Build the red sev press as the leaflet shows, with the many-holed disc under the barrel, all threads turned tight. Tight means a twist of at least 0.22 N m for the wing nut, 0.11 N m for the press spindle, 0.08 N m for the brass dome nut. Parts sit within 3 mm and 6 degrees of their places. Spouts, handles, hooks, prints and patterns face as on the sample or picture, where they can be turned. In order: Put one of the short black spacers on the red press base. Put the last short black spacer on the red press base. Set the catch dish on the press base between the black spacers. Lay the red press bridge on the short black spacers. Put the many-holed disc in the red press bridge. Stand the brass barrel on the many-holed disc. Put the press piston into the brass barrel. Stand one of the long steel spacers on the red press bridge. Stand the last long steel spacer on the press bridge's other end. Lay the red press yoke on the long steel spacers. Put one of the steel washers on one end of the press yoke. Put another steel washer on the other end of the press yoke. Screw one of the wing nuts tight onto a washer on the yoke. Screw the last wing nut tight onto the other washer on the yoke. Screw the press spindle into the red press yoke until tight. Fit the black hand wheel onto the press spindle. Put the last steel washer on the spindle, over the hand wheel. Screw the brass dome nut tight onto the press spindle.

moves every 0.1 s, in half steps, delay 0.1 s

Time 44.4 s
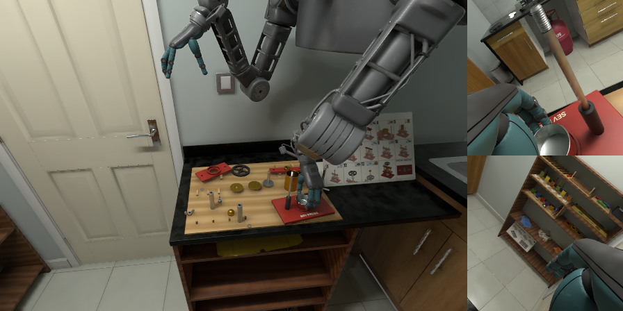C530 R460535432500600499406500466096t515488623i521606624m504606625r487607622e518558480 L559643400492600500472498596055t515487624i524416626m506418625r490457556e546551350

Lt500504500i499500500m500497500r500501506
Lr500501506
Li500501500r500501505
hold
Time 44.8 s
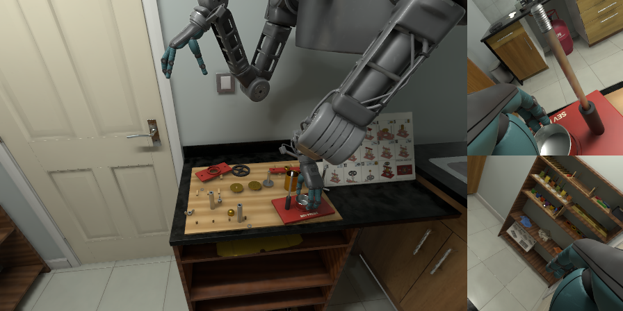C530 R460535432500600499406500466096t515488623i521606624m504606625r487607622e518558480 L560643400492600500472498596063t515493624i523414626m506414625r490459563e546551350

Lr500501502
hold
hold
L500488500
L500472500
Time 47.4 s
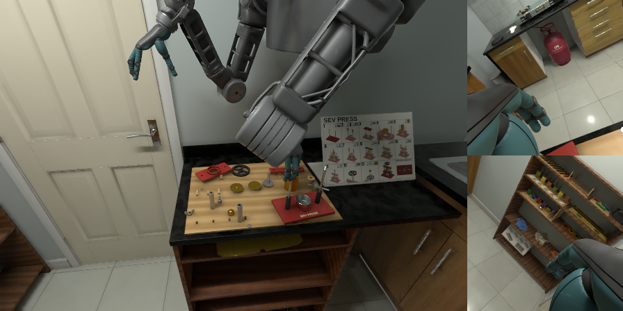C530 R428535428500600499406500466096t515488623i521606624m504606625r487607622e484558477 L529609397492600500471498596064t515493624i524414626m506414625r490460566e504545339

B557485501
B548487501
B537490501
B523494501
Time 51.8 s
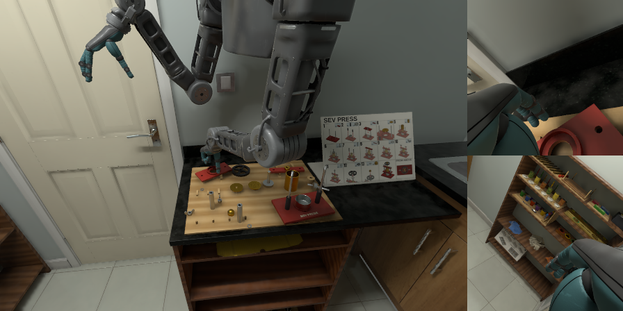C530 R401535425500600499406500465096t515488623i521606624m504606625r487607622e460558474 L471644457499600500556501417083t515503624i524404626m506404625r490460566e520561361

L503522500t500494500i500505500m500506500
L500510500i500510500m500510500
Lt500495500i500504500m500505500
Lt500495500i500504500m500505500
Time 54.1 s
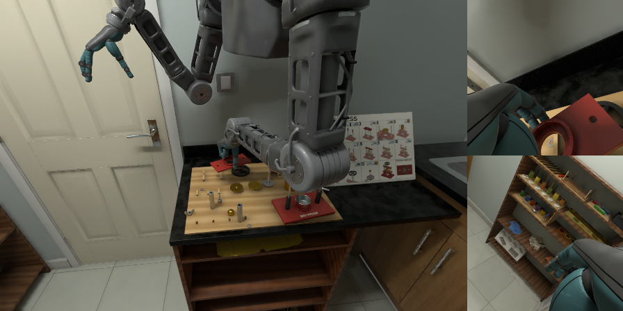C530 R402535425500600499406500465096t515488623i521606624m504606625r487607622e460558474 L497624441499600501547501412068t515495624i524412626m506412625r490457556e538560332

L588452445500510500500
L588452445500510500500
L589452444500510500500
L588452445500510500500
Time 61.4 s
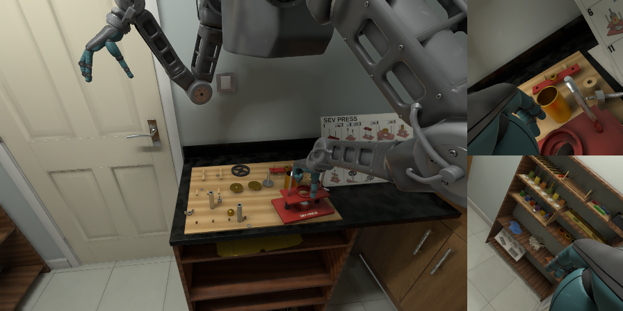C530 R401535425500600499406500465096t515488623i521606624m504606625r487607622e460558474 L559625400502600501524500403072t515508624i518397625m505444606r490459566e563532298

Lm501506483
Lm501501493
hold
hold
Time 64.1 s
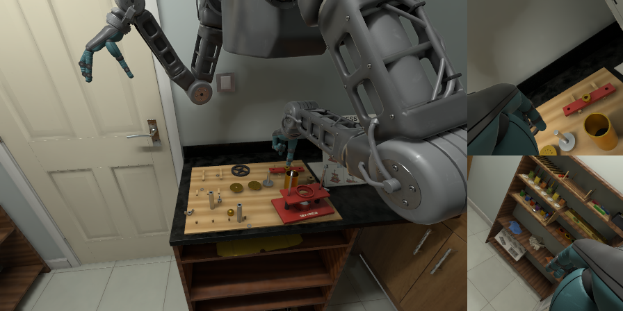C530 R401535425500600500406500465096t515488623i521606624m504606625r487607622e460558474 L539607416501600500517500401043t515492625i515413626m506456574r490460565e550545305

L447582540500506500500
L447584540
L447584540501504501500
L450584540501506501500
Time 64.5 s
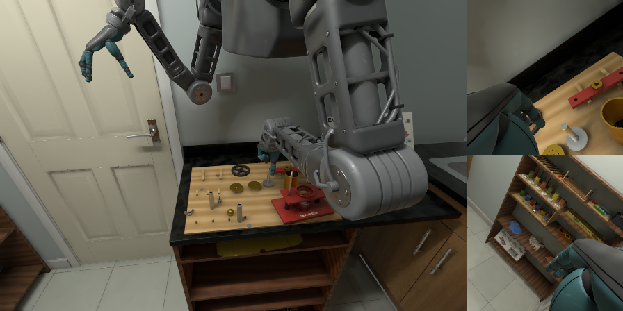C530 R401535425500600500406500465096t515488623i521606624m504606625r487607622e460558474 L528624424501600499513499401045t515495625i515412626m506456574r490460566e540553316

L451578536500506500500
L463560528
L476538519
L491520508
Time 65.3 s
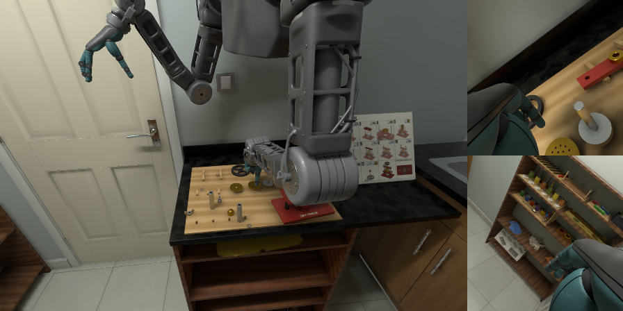C530 R401535425500600499406500465096t515488623i521606624m504606625r487607622e460558474 L518640432500600499510499400045t515495625i515412626m506456574r490460566e531558325

hold
hold
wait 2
L500510500
L500520500e493502504
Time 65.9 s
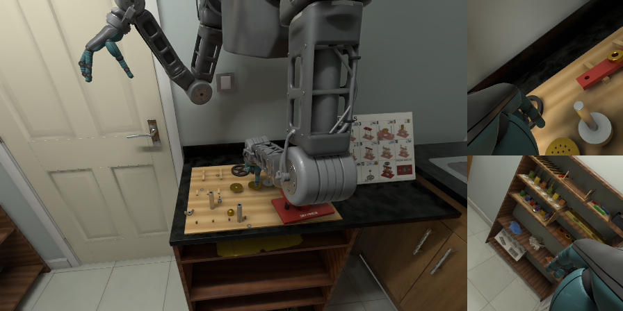C530 R401535425500600499406500465096t515488623i521606624m504606625r487607622e460558474 L518641432500600499509499400045t515495625i515412626m506456574r490460566e531558326

L500534500e491504511
L500542500e494504514
L500536500e496504514
L501522501e497502508
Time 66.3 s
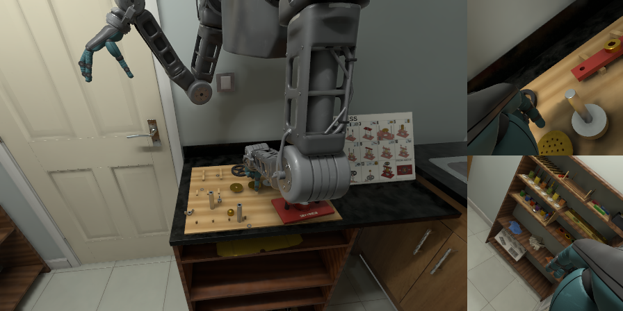C530 R401535425500600499406500465096t515488623i521606624m504606625r487607622e460558474 L518648432500600499509499400045t515495625i515412626m506456574r490460566e530559328

L500510500
hold
hold
Lt500496500i500504500
hold
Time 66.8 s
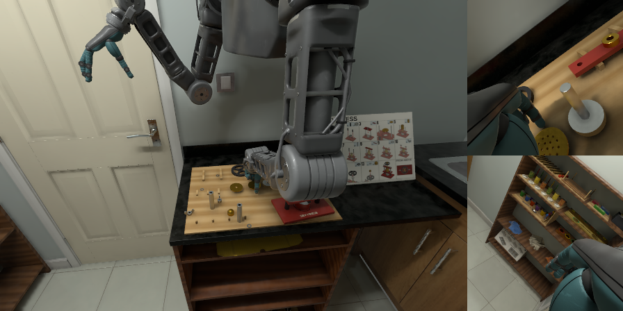C530 R401535425500600499406500465096t515488623i521606624m504606625r487607622e460558474 L518649432500600499509499400044t515494625i515413626m506456574r490460566e529559329

Li500504500
Lt500497500i500504500
Li500504500
Lt500497500i500503500
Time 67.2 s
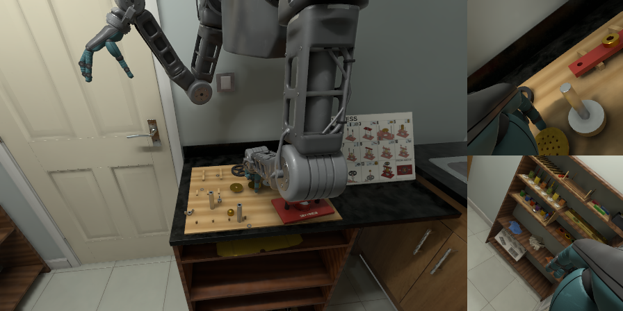C530 R401535425500600499406500465096t515488623i521606624m504606625r487607622e460558474 L518649432500600499509499400037t515490625i515418626m506456574r490460566e529559329

Lt500497500i500502500
Lt500499500i500503500m500500499
Lt500494499i500508499m500500497r500500497
hold
Lt500492499i500508499m500500497r500500497
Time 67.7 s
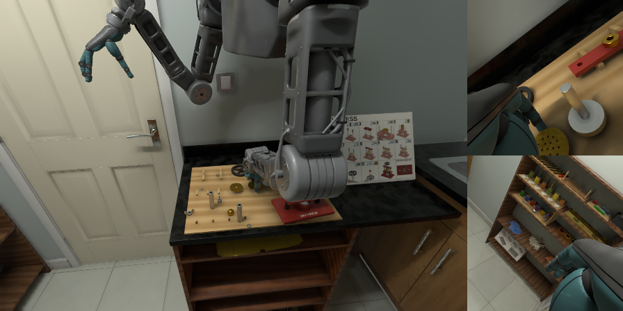C530 R401535425500600499406500465096t515488623i521606624m504606625r487607622e460558474 L518649432500600499509499400034t515488624i515422625m506456572r490460564e529559329

Lt500494500i500506500m500500497r500500497
Lt500495500i501504500m500500497r500500497
Lt500497500i501503500m500500497r500499498
Lm500500499
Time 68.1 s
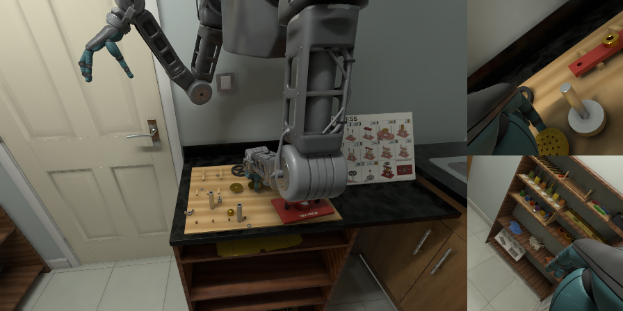C530 R401535425500600499406500465096t515488623i521606624m504606625r487607622e460558474 L518649432500600499509499400034t515488624i515421626m506456568r490459560e529559329

Lt500498500i500502500m500500501r500500501
L500496500m500500503r500500502
L500494500t500499500r500500503
L500488500t500498500m500500502r500500502
L500484500t500497500
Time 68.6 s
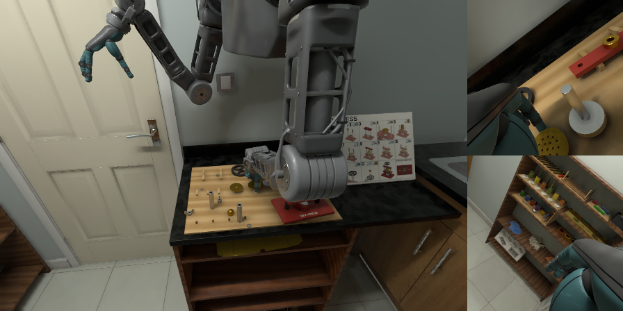C530 R401535425500600499406500465096t515488623i521606624m504606625r487607622e460558474 L518648432500600499509499400035t515488624i515421626m506456571r490459563e529559328

L504470496t500496500i500504500
L510458491m500500499r500500499
L529440479
L546428467499502499500t500497500i500503500
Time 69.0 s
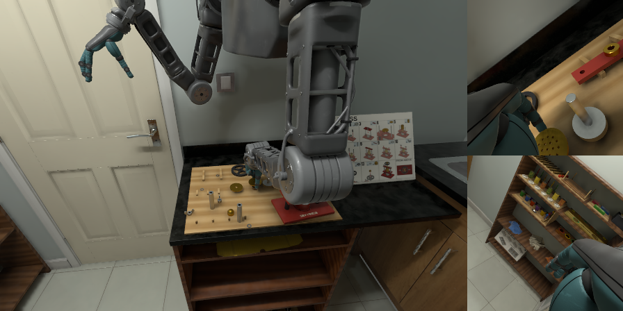C530 R401535425500600499406500465096t515488623i521606624m504606625r487607622e460558474 L519642430500600499509499400034t515488625i515421626m506456571r490459563e532557323

L562420458499504499500t500498500
L565420452497504500500i500502500m500500501r500500501
L568420453497504500500
L569420451496504498500t500498500
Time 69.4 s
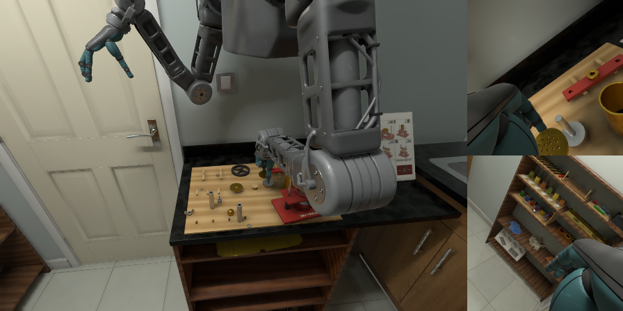C530 R401535425500600499406500465096t515488623i521606624m504606625r487607622e460558474 L532625422501600498507498400034t515488625i515421626m506456571r490459563e542550311

L566424451496504498500m500500501r500500501
L568434450497504500500t500499500
L568468450497504500500m500500501
L569508448496504498500e526460463
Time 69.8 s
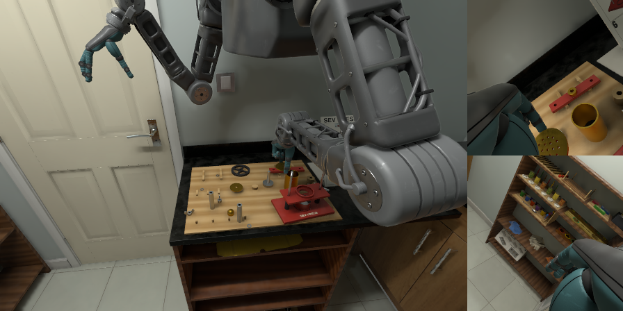C530 R401535425500600499406500465096t515488623i521606624m504606625r487607622e460558474 L545611412501600496504496400035t515488625i515421626m506456572r490459564e551540301

L563548454496504498500
L555570459497504500500r500500501
L541566471m500500501
L528546480500502500500
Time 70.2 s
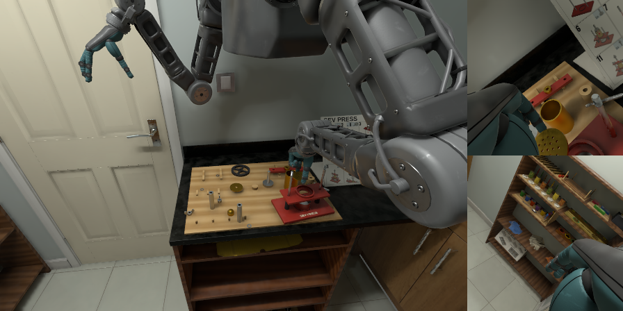C530 R401535425500600499406500465096t515488623i521606624m504606625r487607622e460558474 L558620402502600494501494400035t515489625i515421626m506456572r490459564e555537298

L513522491
L504508496
hold
hold
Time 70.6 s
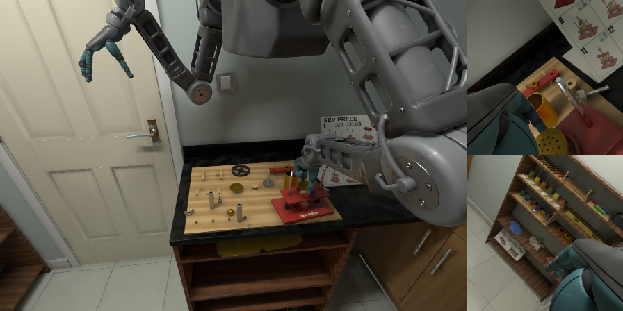C530 R401535425500600499406500465096t515488623i521606624m504606625r487607622e460558474 L561625401502600494501494400035t515489625i515421626m506456573r490459565e555536298

hold
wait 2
L503500500501500501500
L503500500504500504500
L503504497507500507500
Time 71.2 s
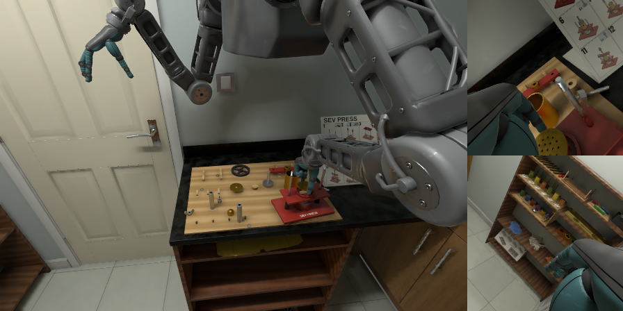C530 R401535425500600499406500465096t515488623i521606624m504606625r487607622e460558474 L561625401500600496501496400035t515489625i515421626m506456573r490459565e556536298

L503506497508500509500
L501510499
L500512500503500503500
L499512501
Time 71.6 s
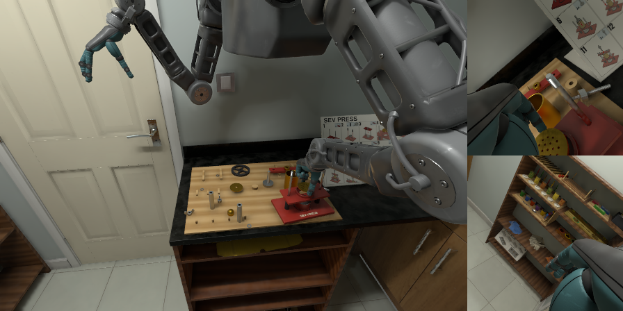C530 R401535425500600499406500465096t515488623i521606624m504606625r487607622e460558474 L561627401496600499501499400035t515489625i515421626m506456573r490459565e557535298

L500508500i500501500
L501504499t500499500
Lt500501500i500499500
Lt500504500i500497500
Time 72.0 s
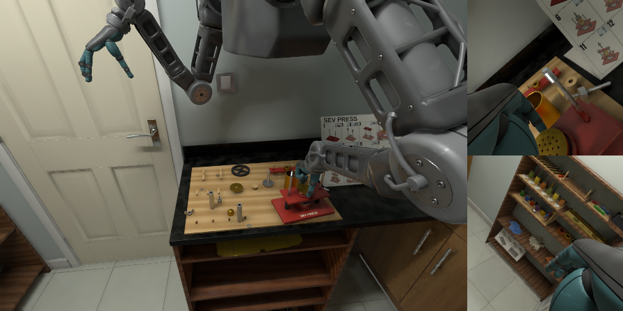C530 R401535425500600499406500465096t515488623i521606624m504606625r487607622e460558474 L561628400496600500501500400035t515489625i515421626m506456573r490459565e557535298

Lt500506500i500495500
Lt500503500i500493500
Li500496500m500500501r500500501
Lt500499500
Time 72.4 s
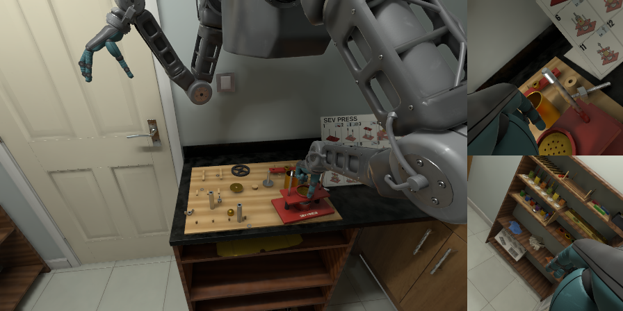C530 R401535425500600499406500465096t515488623i521606624m504606625r487607622e460558474 L561628400496600500501500400042t515493625i515414626m506456574r490459566e557535298

Lr500501501
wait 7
L499496501
L499490501
L500488500
L501488499
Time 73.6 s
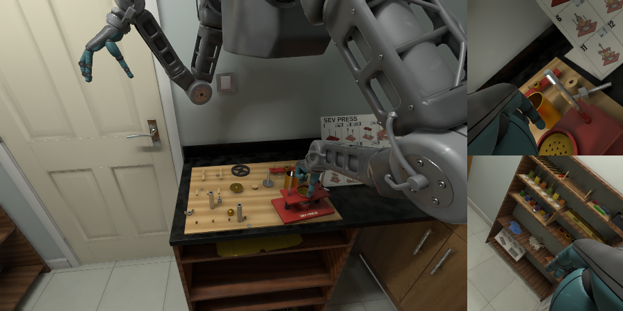C530 R401535425500600499406500465096t515488623i521606624m504606625r487607622e460558474 L561626401496600500501500400042t515492625i515414626m506456574r490460566e557535297

hold
hold
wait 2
Lt500502500i501497500m500500504
Lt500508500i504490500m499495522
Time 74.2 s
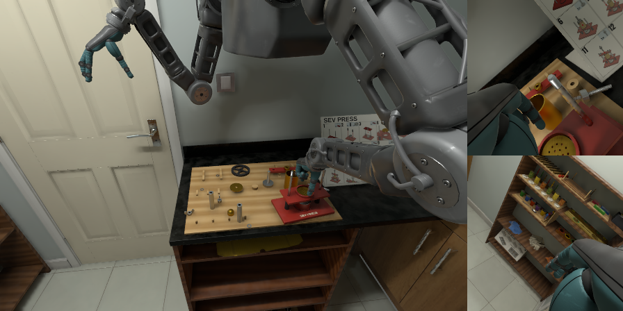C530 R401535425500600499406500465096t515488623i521606624m504606625r487607622e460558474 L561625401496600500501500400042t515492625i515414626m506456574r490460566e557534297

Lt500515500i506488500m498472544
Lt500517498i506485498m498449543
Li505490498m499445525
Lm503468506
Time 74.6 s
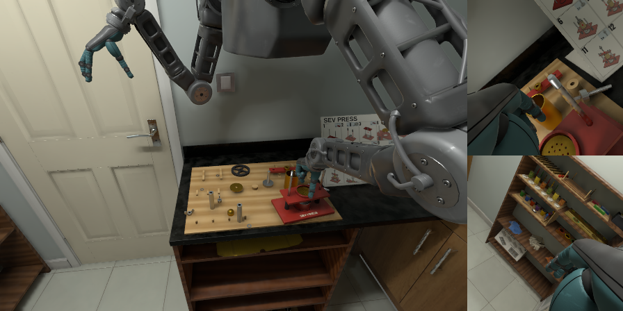C530 R401535425500600499406500465096t515488623i521606624m504606625r487607622e460558474 L561625401496600500501500400086t515509624i521398625m504419624r490460566e557534297

Lm502484500
Li501499500
hold
hold
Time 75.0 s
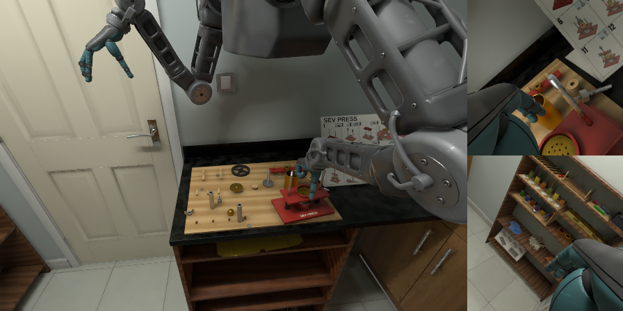C530 R401535425500600499406500465096t515488623i521606624m504606625r487607622e460558474 L561625401496600500501500400096t515512623i524394624m506394625r490460566e557534297

hold
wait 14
L498498515501504499500t500487502i500507501m500507500
L495496537500510497500t500483502i500512501m500512500
L488496570500518497500t500486501i500513500m500512500
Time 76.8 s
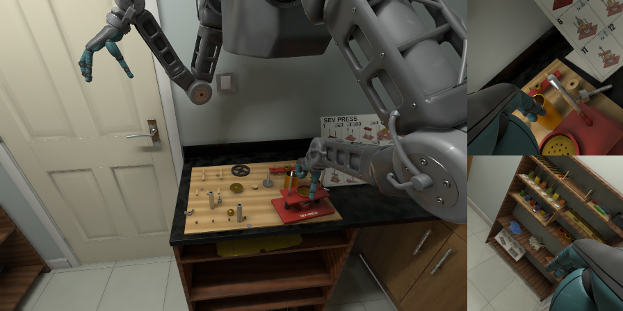C530 R402535425500600499406500465096t515488623i521606624m504606625r487607622e460558474 L561625402497600500499500400091t515505624i524399625m506398625r490460566e556537299

L485500594500524497500t500496500i500505500m500511500
L483508607500526494500t500498500i500505500m500505500e430580584
L485514603500526494500t500498500i500502500m501500500e429572591
L487514581499520496500t500493500i500504500m501500500r500500499e442552576
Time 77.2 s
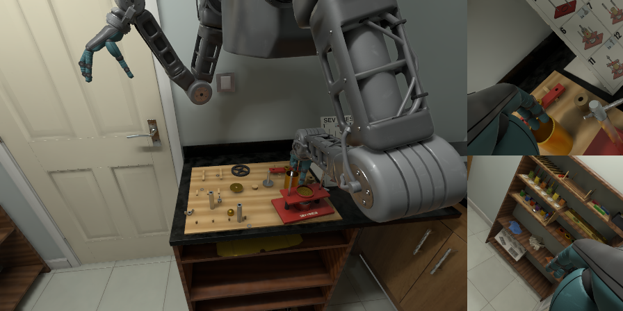C530 R401535425500600500406500465096t515488623i521606624m504606625r487607622e460558474 L558626421499600500483500401071t515496625i524410625m506410625r490460566e543552314

L494510554500514497500t500501500i500501500r500499500
L497506524t500497500i500503500m500504500r500500499
Lt500503500i500499500m499502500r500500501
L500500500i500499500
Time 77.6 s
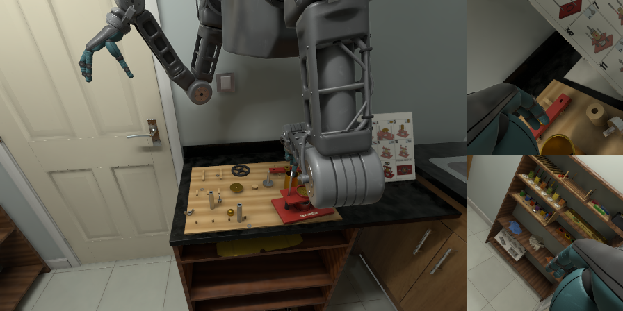C530 R401535425500600500406500465096t515488623i521606624m504606625r487607622e460558474 L556628430500600500475500403066t515493625i524412625m507411625r490460565e539556322

L500500500i500499500
hold
L500506500
L500514500
L500526500
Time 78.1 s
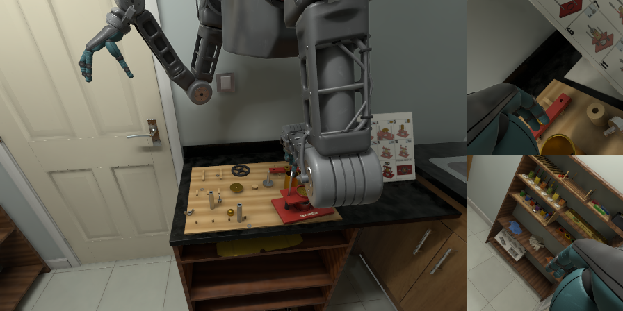C530 R401535425500600499406500465096t515488623i521606624m504606625r487607622e460558474 L556630430500600500475500403069t515495625i524411625m506411625r490460566e539556322

L500534500
L501538499
L500534500t500495500i500506500m500506500
L500526500t500489500i500512500m500512500
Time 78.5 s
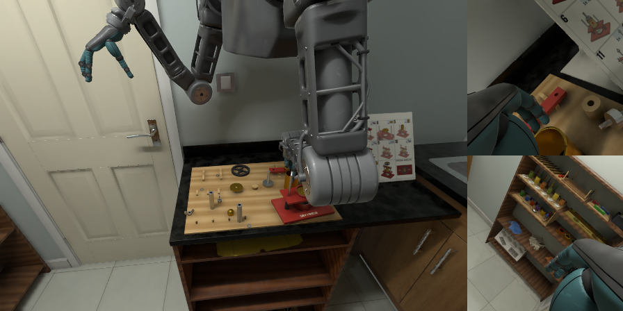C530 R401535425500600499406500465096t515488623i521606624m504606625r487607622e460558474 L557637430500600500475500403066t515494625i524413625m506413625r490460566e538557324

L500514500i500512500m500512500
L500506500t500492500i500505500m500505500
Lt500501500i500501500
Lt501490499i499505500m500505499r500500498
Lt502479496i499510498m500510497r500500497
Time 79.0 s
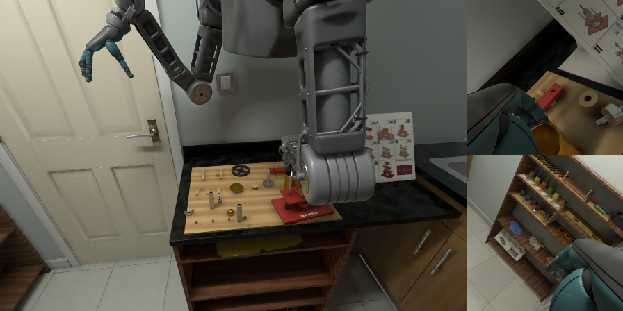C530 R401535425500600499406500465096t515488623i521606624m504606625r487607622e460558474 L556638430500600500475500403051t515488625i524421625m506422626r490460566e538557325

Lt502471494i499514498m500513496r500500497
Lt502473494r500500497
L500498500t502472494i498515498m500515497r500500497
L500490500t501474495m500514497r500500497
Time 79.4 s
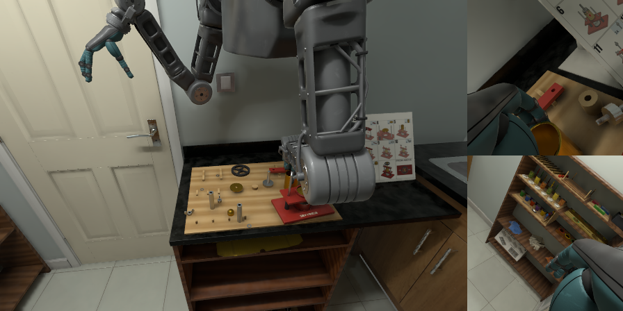C530 R401535425500600499406500465096t515488623i521606624m504606625r487607622e460558474 L556639430500600500475500403047t515485624i524423625m506423625r490460562e538557324

L501476499t501477495i498513498m500513497r500500497
L502450493500498500500t501480496i499511498m500510497r500499497
L502428485500496500500t501484498i499509499m500508498r500499497
L505412466500492500500t500487498i499507499m500507498
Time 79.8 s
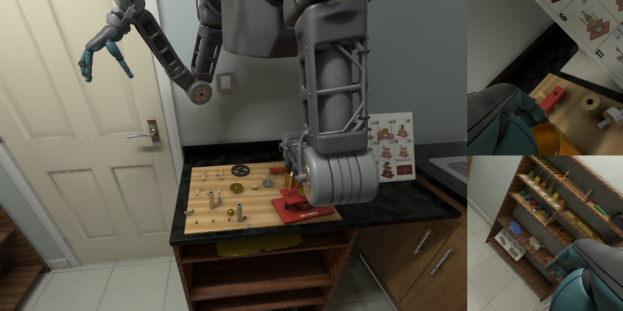C530 R401535425500600499406500465096t515488623i521606624m504606625r487607622e460558474 L557632429500600500476500403047t515486624i524423626m506424626r490459558e540555320

L508412449500488500500t500488499r500499498
L511424431499484499500i499506499m501506499
L510440421500480500500t500486499i499507499r500499499
L509468411500478500500t501482497i499508498m500507498r500499499e541426417
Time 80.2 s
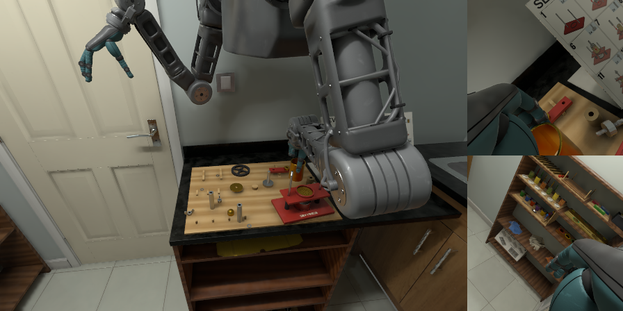C530 R401535425500600499406500465096t515488623i521606624m504606625r487607622e460558474 L558615418501600500485500401048t515487625i524423626m506424626r490458556e548545305

L512490409500478500500t501481497m500509498e537422424
L510504427500482500500i499509499
L507504451500486500500
L503504479
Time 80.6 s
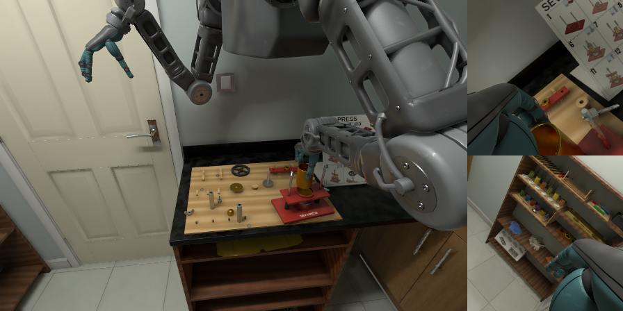C530 R401535425500600499406500465096t515488623i521606624m504606625r487607622e460558474 L560613402502600501499501400048t515486625i524423625m506423626r490457555e554532293

L500502492
Lt501484498i499508499m500508498
Lt501485498
hold
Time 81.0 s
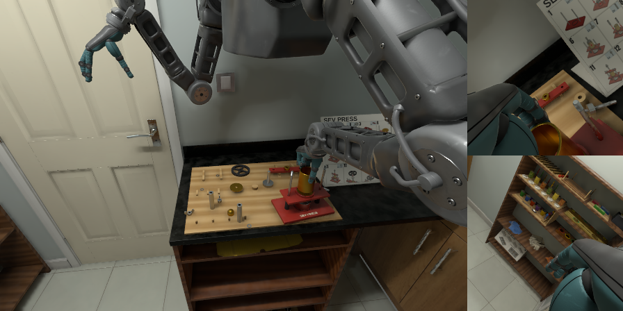C530 R401535425500600499406500465096t515488623i521606624m504606625r487607622e460558474 L560613400502600501501501400048t515486625i524423626m506423626r490457555e555531293

Lt501486498
Lm500507498
hold
Lt502484498m500508498
hold
Lt501483498
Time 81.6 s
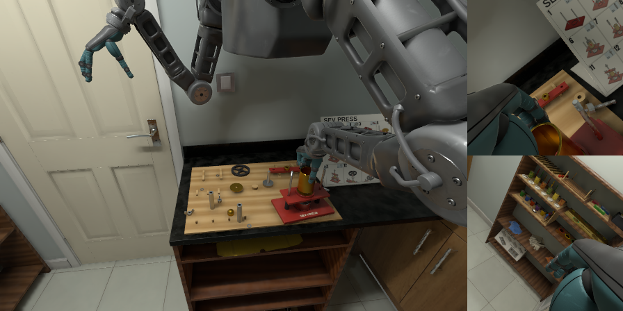C530 R401535425500600499406500465096t515488623i521606624m504606625r487607622e460558474 L560613400502600501501501400048t515487625i524423626m506423626r490457555e555531293

L501500501497500500500
L501502504494500500500
L501506507490500501500
L500510508487500501500
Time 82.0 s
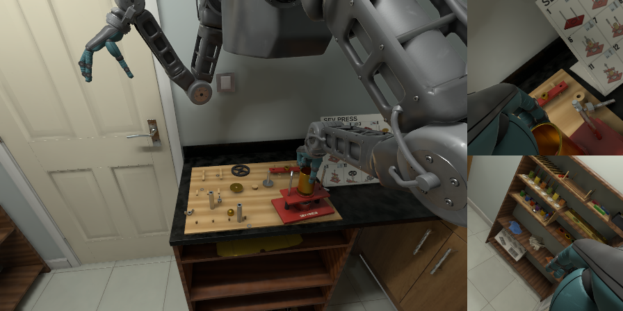C530 R401535425500600499406500465096t515488623i521606624m504606625r487607622e460558474 L561614401502600498501498400048t515486625i524423626m506423626r490457555e555533294

L500510508487500501500t501485498
L501506507489500502500
L500504506493500501500
L500502503500500500500
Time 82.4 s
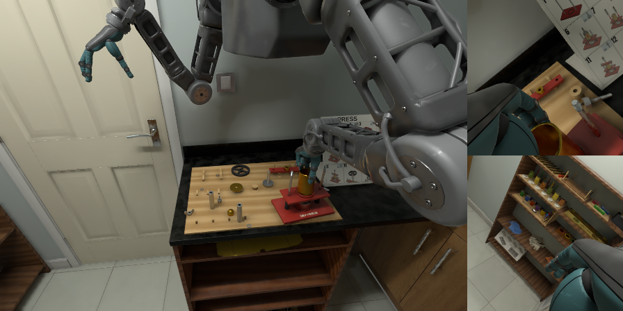C530 R401535425500600499406500465096t515488623i521606624m504606625r487607622e460558474 L561616402500599490501490401048t515486625i524423626m506423626r490457555e556536298

L499502499507500499500t500484498
L500502492513500499500
L501504489514500501500
L501506489514500501500
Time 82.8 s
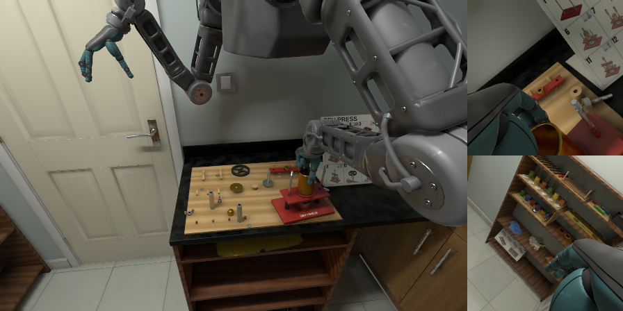C530 R401535425500600499406500465096t515488623i521606624m504606625r487607622e460558474 L560616402501600495501495400048t515486625i524423626m506423626r490457555e555534295

hold
L500504497506500500500t501489499i499506499m500506499
Lt500496500i500502500m500502500
Lt500501500i500499500m500499500
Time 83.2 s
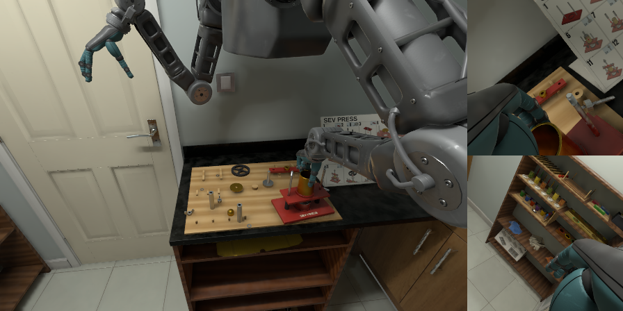C530 R401535425500600499406500465096t515488623i521606624m504606625r487607622e460558474 L561617401501600501501501400048t515487625i524423626m506423626r490457555e555532294

Lt500503500i500497500m500497500
Lt500505500i500495500m500495500
Lt500507500i500491500m500491500r500502505
Lt500503500i500494500m500494500r500501505
